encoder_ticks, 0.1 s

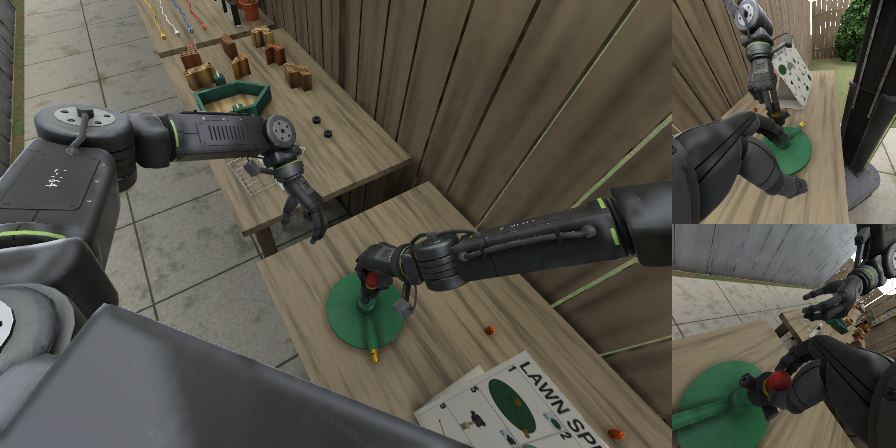R joints 93 16 -134 111 28 -25 70, 383 37 192, -2 -2 -100, 36 93 -2, 22, tips 12 22 104, 20 56 105, 5 57 105, -8 35 47, -19 35 43. L joints 74 47 -103 77 132 -76 -69, 420 210 225, -51 4 -86, 8 100 0, 53, tips 13 -6 105, 20 -72 105, 5 -72 105, -8 -34 55, -18 -33 50. Torso joints 914. Base. Camera 121 25 771, 52 18 -83, 33 -94 0
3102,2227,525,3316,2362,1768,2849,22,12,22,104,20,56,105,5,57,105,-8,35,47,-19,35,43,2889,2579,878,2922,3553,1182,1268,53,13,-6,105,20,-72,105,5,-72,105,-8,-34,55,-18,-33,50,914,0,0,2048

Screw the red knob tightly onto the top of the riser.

3097,2227,525,3313,2359,1767,2848,7,14,34,101,19,49,103,5,52,103,-8,35,47,-18,35,42,2889,2578,878,2922,3553,1182,1269,53,14,-6,105,20,-73,105,5,-72,105,-8,-34,55,-17,-33,50,914,0,0,2048
